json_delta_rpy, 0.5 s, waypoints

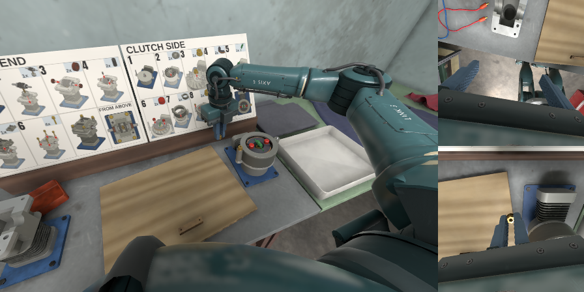R 518 -198 926, 1 1 -100, 22 -98 0, 12. L 299 330 1127, 0 0 -100, 0 -100 0, 110. Base. Camera 105 -30 1309, 66 -27 -70, -37 -93 0

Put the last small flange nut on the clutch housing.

{"right": {"position": {"x": -61.6, "y": -113.3, "z": 44.1}, "rotation": {"roll": -0.4, "pitch": 0.4, "yaw": -1.0}, "grip": 0.00}, "left": {"position": {"x": 0.0, "y": -0.5, "z": -0.1}}, "base": {"forward": 0.6, "left": -0.3, "turn_left": 0.0}}
